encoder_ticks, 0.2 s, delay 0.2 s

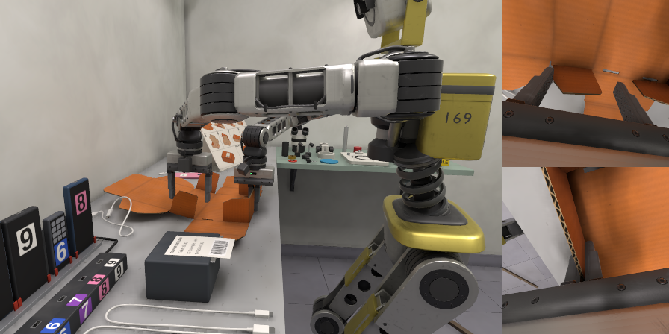R joints 72 32 -96 108 70 -81 -19, 375 -93 19, 0 0 -100, 99 12 0, 3. L joints 86 6 -102 61 92 -76 -29, 528 16 69, 2 0 -100, -99 -10 -2, 89. Torso joints 392. Base. Camera 140 786 354, 26 -94 -23, -96 -28 2
2865,2417,960,3277,2850,1131,1833,3,3027,2117,884,2740,3094,1178,1716,89,392,0,0,2048

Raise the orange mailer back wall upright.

2868,2418,964,3275,2852,1128,1842,3,3067,2159,883,2886,3105,1159,1811,78,387,0,0,2048
